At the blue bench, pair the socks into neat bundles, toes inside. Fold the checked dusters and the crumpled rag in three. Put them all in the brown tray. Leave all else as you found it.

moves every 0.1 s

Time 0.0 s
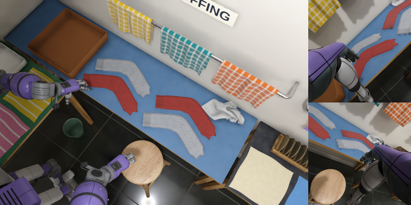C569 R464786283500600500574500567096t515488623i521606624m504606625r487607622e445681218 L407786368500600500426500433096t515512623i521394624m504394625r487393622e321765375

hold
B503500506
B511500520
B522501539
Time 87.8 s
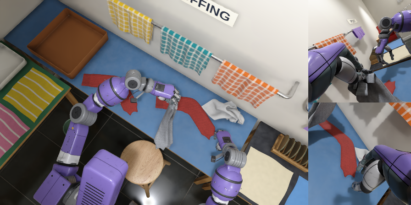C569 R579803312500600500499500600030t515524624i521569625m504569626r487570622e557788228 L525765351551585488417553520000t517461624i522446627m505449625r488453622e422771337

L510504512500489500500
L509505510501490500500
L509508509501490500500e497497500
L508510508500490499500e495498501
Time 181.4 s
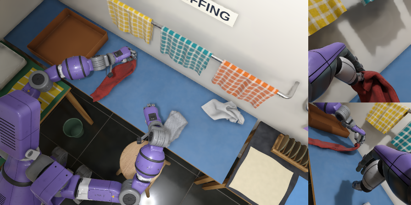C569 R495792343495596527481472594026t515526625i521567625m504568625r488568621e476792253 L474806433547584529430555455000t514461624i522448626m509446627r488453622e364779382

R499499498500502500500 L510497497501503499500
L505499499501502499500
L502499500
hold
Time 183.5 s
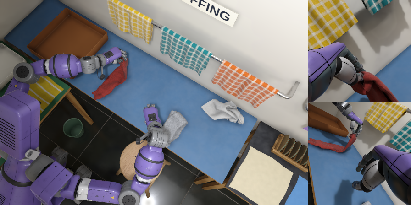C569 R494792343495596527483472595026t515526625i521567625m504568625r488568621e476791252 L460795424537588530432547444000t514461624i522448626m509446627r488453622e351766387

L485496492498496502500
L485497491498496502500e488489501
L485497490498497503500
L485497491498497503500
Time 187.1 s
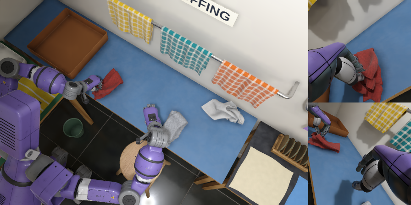C569 R494792343495596527483472595026t515526625i521567625m504568625r488568621e476792252 L425818392508599510441513420000t513461624i521449626m509446627r488453622e335761391

L494513492497499502500
L494514492497499503500
L494513492497499503500
L495511493497499502500
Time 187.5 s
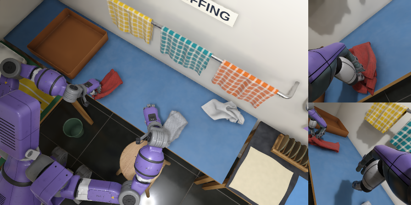C569 R495792343495596527483472595026t515526625i521567625m504568625r488568621e476792252 L422824388504600506442507419000t513461624i521449626m509446627r488453622e336763391

L496509495498499501500
L497507496499499501500
hold
L500501499
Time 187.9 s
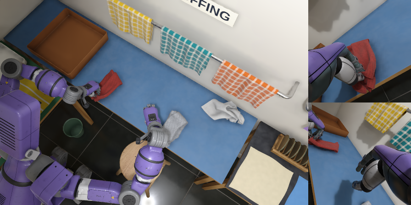C569 R494792343495596527483472595026t515526625i521567625m504568625r488568621e476792252 L421827386503600504443505418000t513461624i521449626m509446627r488453622e336765392

hold
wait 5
L499500499t507464481e500497499
L499500498t505472487i498516493m495510494r499495500e499495499
L498501497t503494497i500498499m495493500r499485501
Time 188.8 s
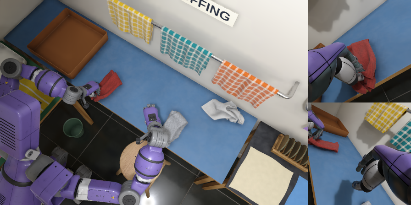C569 R494792343495596527483472595026t515526625i521567625m504568625r488568621e476792252 L421827386503600504443505418000t512461624i521448626m506445627r487451622e336764391

L498501497t502514501i500484501m497486499r500477500
L498501497t503520501i500480500m499483498r500483500
L498500497t502522501i500480499m499486498r501492499
L498500497t500510500i500491499m499493499r501494499
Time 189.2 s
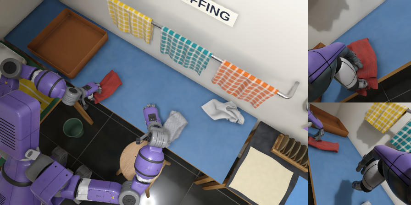C569 R494792343495596527483472595026t515526625i521567625m504568625r488568621e476791252 L420827385503600504443505418037t515479624i521427625m504428625r487432622e336763391

L498500497t500502500m500498500
L498501497i500501500r500496500
L498501497
L498501497t500499500i500501500
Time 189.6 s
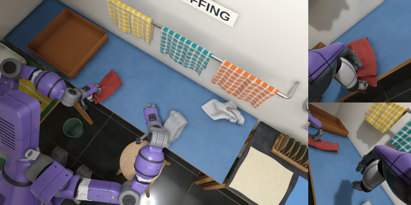C569 R494792343495596527483472595026t515526625i521567625m504568625r488568621e476791252 L419827383503600504443505418037t515479624i521427625m504427625r488427622e336764391

L498500497
hold
hold
hold
L500491501499500501500t500506500i500494500m500494500r500494500
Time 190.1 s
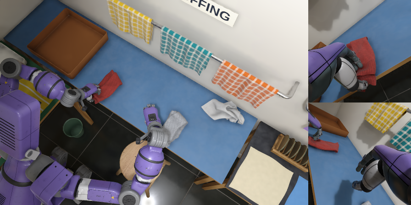C569 R494792343495596527483472595026t515526625i521567625m504568625r488568621e476791252 L419827383503600504443505418036t515479624i521428625m504427625r488427622e336763391

L500482502498500501500t500508500i500492500m500492500r500492500
L500475503497500501500
L500475505497502502500m500497500
L504477513498504502500
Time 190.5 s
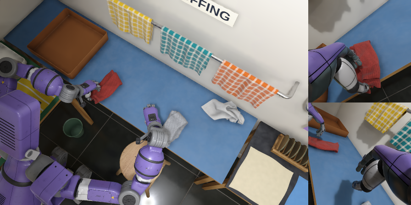C569 R494792343495596527483472595026t515526625i521567625m504568625r488568621e476791252 L419819384501600501443501418052t515486624i521420625m504419625r487419622e334760391

L509482521499506501500e494494499
L513486529500507500500
L517488534500508500500
L520491534500508500500
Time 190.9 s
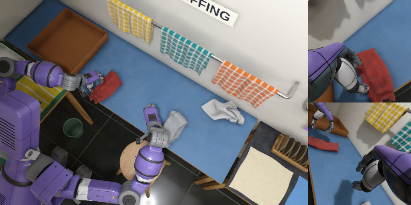C569 R494792343495596527483472595026t515526625i521567625m504568625r488568621e476792252 L424812395499600500435499424052t515487624i521420625m504419625r487419622e333760391

L523495532500507499500
L523499528500507500500e515508499
L523504526499508501500e520509498
L522506522499508501500e521510497
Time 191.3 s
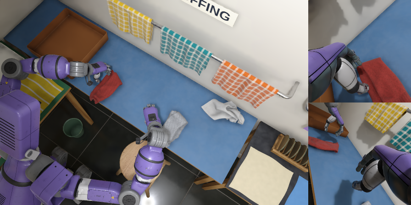C569 R494792343495596527483472595026t515526625i521567625m504568625r488568621e476791252 L433811407498600498427498432052t515487624i521420625m504419625r487419622e340763390

L520509519499507500500e520513498
L517509515500506500500e517511497
L513507512500504500500
L507505506
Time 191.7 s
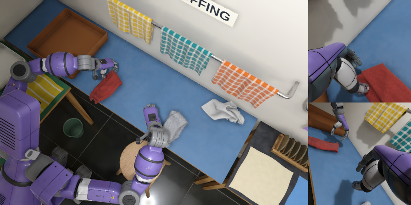C569 R494792343495596527483472595026t515526625i521567625m504568625r488568621e476791252 L440815413497600497421496438052t515487624i521420625m504419625r487419622e347768389

L503501503500501500500
hold
L499500500
L500502501500499500500
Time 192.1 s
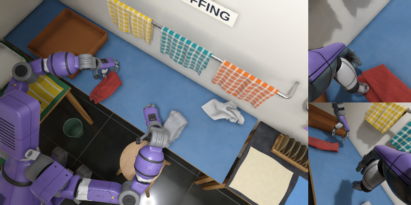C569 R494792343495596527483472595026t515526625i521567625m504568625r488568621e476791252 L441815414497600497421496439052t515487624i521420625m504419625r487419622e348768389

L507508504500495500500
L513517506500492501500
L514522506500491501500
L510523505500491501500
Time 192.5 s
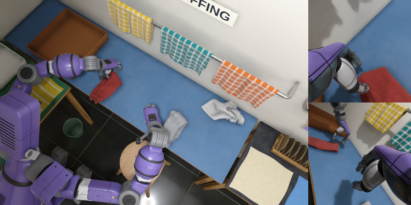C569 R495792343495596527483472595026t515526625i521567625m504568625r488568621e476791252 L445821416496600496427495432052t515487624i521420625m504419625r487419622e354771387

L506525504500494501500
L503525503499498501500
L502517501
hold
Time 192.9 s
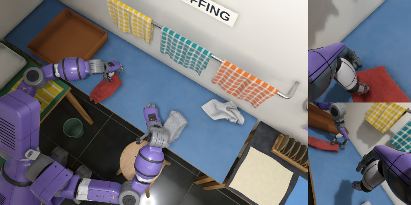C569 R495792343495596527483472595026t515526625i521567625m504568625r488568621e476791252 L446830417495600495430493429052t515487624i521420625m504419625r487419622e358776386

R500500500
hold
hold
L499502500
L499503500
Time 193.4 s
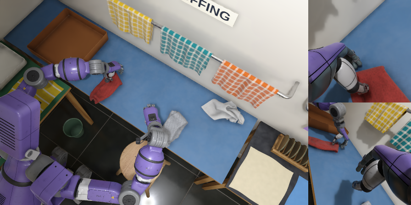C569 R495792343495596527483472595026t515526625i521567625m504568625r488568621e476791252 L446830417495600495430493429052t515487624i521420625m504419625r487419622e358776386

L500504500
L500503500
L500504500
L500504500
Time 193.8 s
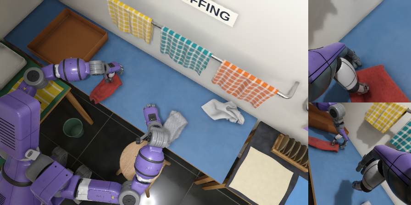C569 R495792343495596527483472595026t515526625i521567625m504568625r488568621e476791252 L446831417495600495430493429052t515487624i521420625m504419625r487419622e357777386

L500504500
L500503500
L499504500
L499504500
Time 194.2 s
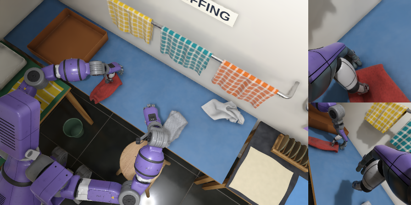C569 R495792343495596527483472595026t515526625i521567625m504568625r488568621e476791252 L446833417495600495430493429052t515487624i521420625m504419625r487419622e357778386

L500503500
hold
Lt499501500
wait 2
L500503500
hold
L500504500t499500500
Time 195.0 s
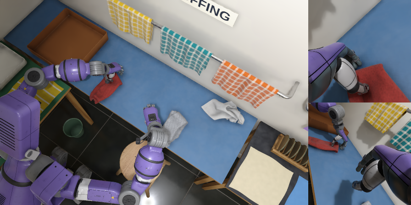C569 R494792343495596527483472595026t515526625i521567625m504568625r488568621e476791252 L446833417495600495430493429052t515487624i521420625m504419625r487419622e358778386

hold
hold
L499504500
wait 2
Lt499501501
hold
Lt499498500i500502500m500502500r500502500
L499504500t500495500i500505500m500505500r500505500
L498505499
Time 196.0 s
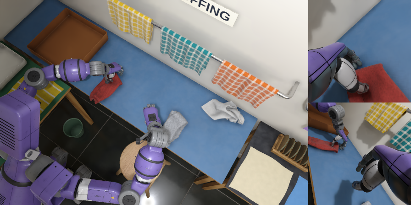C569 R494792343495596527483472595026t515526625i521567625m504568625r488568621e476791252 L446833417495600495430493429050t515486625i521421625m504420625r487420622e358778386

L497504498i500505500m500505500r500505500
L497504498t500496500i500505500m500505500r500505500
L497504498t500496500m500505500r500505500
L497504498t500496500i500504500m500505500r500505500
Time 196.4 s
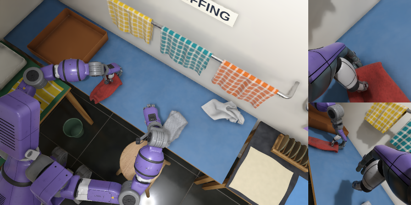C569 R494792343495596527483472595026t515526625i521567625m504568625r488568621e476791252 L445833416495600495430493429038t516481624i521428625m504428625r488428622e356778387

L497504497t499496500i500504500m500505500r500505500
L497504497t499496500i500504500m500505500r500505500
L497504498t500497500i500504500m500505500r500505500
L497504498t500497500i500504500m500505500r500505500
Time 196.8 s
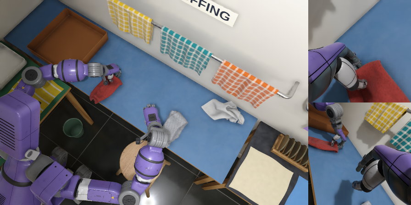C569 R494792343495596527483472595026t515526625i521567625m504568625r488568621e476791252 L444833415495600495430493429027t515475624i521433625m504434625r488434622e355777387

L497504498t500497500i500504500m500505500r500505500
L497504498i500505500m500505500r500505500
L497504497t499498501i500505500m500505500r500505500
L497504497t499498501i500505500m500505500r500505500
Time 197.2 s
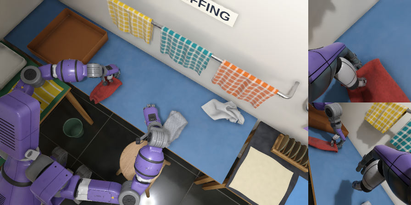C569 R494792343495596527483472595026t515526625i521567625m504568625r488568621e476791252 L443833414496600495430493429017t516470624i521438625m504440626r488440622e353777388

L497504498t499498501i500505500m500505500r500505500
L497504498t500497501i500505500m500506500r500505500
L497504497t499497501i500506500m500506500r500505500
L497504497t499496500i500507499m500507499r500506500
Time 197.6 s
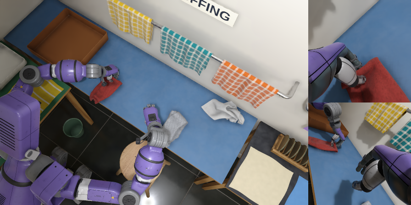C569 R494792343495596527483472595026t515526625i521567625m504568625r488568621e476791252 L442833413496600495430494429008t516466625i521442626m504444627r487446622e352777389

Lt499495500i500508499m500508499r500506500
Lt500498500i500508499m500508499r500506500
Lt500492498i499506498m500505497
L499505499t502475491i498516494m501510494
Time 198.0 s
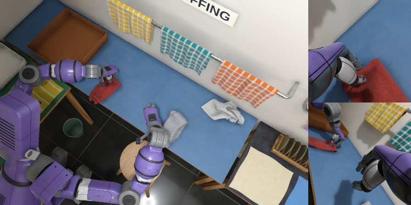C569 R494792343495596527483472595026t515526625i521567625m504568625r488568621e476791252 L442832412496600495430494429006t515467626i522445627m504447628r487452622e352776389

Lt504462482i497523489m501514492
Lt505457478i498524488m502515492
hold
Lt505459479
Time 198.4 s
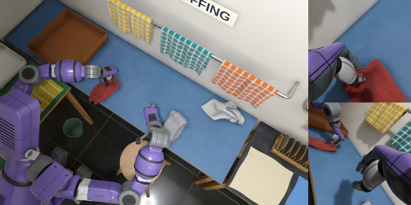C569 R494792342495596527483472595026t515526625i521567625m504568625r488568621e476791252 L442833412496600495430494429002t515464625i521447626m501449626r487452623e352776389

hold
L500500500
L499497500
L498494499501499499500
L497486498502499498500
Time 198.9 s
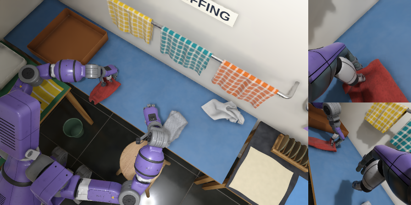C569 R495792343495596527483472595026t515526625i521567625m504568625r488568621e476791252 L441831412496600496431494428002t515464625i521446626m501449626r487452623e351776389

L497477497503499498500
L497471497503499498500
L496471496504499497500
L495471497504498497500e490482500
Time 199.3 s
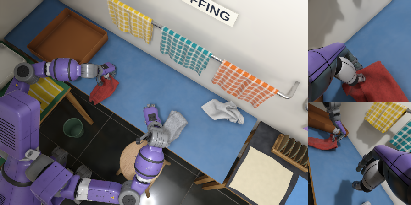C569 R495792343495596527483472595026t515526625i521567625m504568625r488568621e476791252 L440821411499600500431500427002t515464625i521446626m501448626r487452623e348770389

L494471497504498496500e489483500
L493470498504498496500e488484500
L492471499504497496500e487486500
L491471500505497496500e487484499
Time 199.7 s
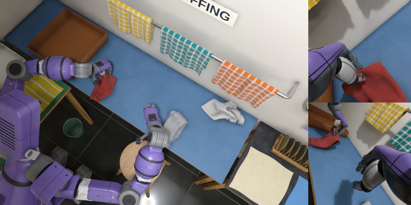C569 R495792343495596527483472595026t515526625i521567625m504568625r488568621e476791252 L438809410505600506434508425002t515464625i521446626m501448626r487452623e343764389

L491471501505497496500
L491473501504498497500
L491473503504498496500
L491475505505497496500m504515492
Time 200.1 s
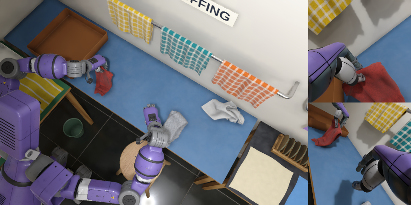C569 R495792343495596527483472595026t515526625i521567625m504568625r488568621e476791252 L434797411510599513438517424002t515464625i521446627m501448627r487452623e338759389

L492475506505497496500
L491477507505496497500
L490478509505496497500t505460479e492498501
L489479512505496497500e490501502
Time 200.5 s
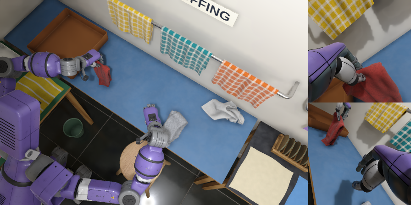C569 R495792343495596527483472595026t515526625i521567625m504568625r488568621e476791252 L431789414514597520442525422002t515464625i521446627m505447627r487452623e333756389

L487480513505496497500e490503503
L486480515505496497500e489506504
L485481516505496497500
L484483517505496497500
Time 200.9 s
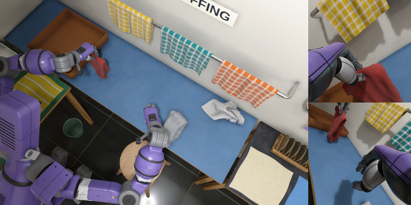C569 R495792343495596527483472595026t515526625i521567625m504568625r488568621e476792252 L426780420517595527448532421002t515464625i521446627m505447627r487452623e329758390

L485484516505496497500
L488488513504497497500
L490491511503498498500
L494495507
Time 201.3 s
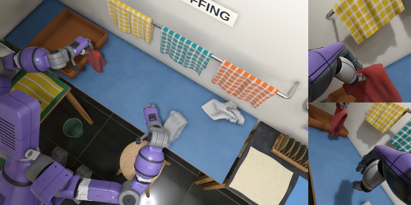C569 R495792343495596527483472595026t515526625i521567625m504568625r488568621e476792252 L420774427520592535453540421002t515464625i521446627m505447627r487452623e324757391

L497498503
hold
hold
L500500500
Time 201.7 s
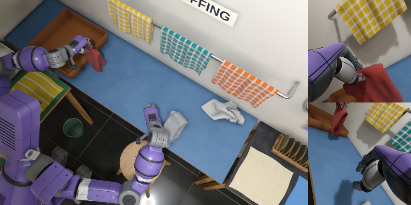C569 R495792343495596527483472595026t515526625i521567625m504568625r488568621e476792252 L419773428520592535453540421002t515463625i521446627m505447627r487452623e324757391

hold
hold
hold
hold
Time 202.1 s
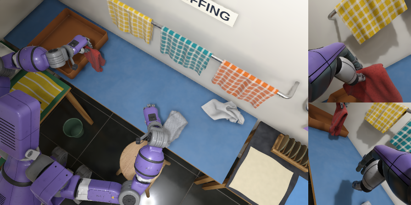C569 R495792343495596527483472595026t515526625i521567625m504568625r488568621e476792252 L419773428520592535453540421002t515463625i521446627m505447627r487452623e324757391

B501500500
B503500500
B505500500
B506500500
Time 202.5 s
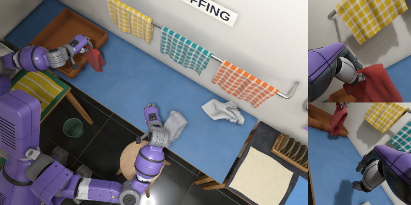C569 R495792343495596527483472595026t515526625i521567625m504568625r488568621e476792253 L419773428520592535453540421002t515463625i521446627m505447627r487452623e324757392

B507500500
B509500500
B510500500
B510500500
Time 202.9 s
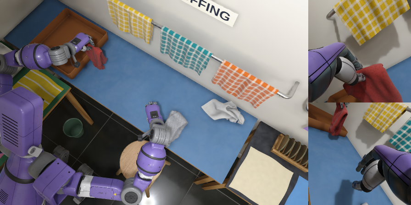C569 R497792346495596527483472595026t515526625i521567625m504568625r488568621e478792256 L421773431520592535453540421002t515463625i521446627m505447627r487452623e326757395

B510500500
B511500500
B511500500
B511500500
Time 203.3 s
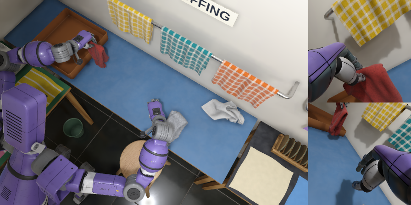C569 R500792350495596527483472595026t515526625i521567625m504568625r488568621e481792259 L424773435520592535453540421002t515463625i521446627m505447627r487452623e329757398

B510500500
B510500500
B508500500
B508500500
